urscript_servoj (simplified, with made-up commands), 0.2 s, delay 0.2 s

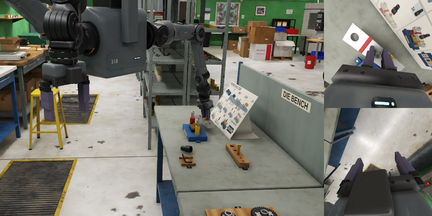R joints 2 127 -6 115 -70 32 118, 353 -498 480, 0 0 -100, 0 -100 0, 94. L joints -9 95 -80 78 1 1 -5, 55 772 77, 2 26 -97, 99 -11 0, 24. Torso joints 626. Base. Camera 1008 -969 730, -58 76 -29, 79 61 3
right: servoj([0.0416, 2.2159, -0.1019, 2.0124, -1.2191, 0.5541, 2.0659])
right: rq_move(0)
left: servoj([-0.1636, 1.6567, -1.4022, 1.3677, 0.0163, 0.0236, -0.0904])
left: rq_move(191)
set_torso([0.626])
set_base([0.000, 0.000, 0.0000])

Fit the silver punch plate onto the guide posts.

right: servoj([0.0411, 2.2150, -0.1016, 2.0134, -1.2184, 0.5530, 2.0674])
left: servoj([-0.1739, 1.8157, -1.4289, 1.5117, 0.0505, 0.0371, -0.0589])
left: rq_move(253)
set_base([0.000, 0.000, -0.0001])
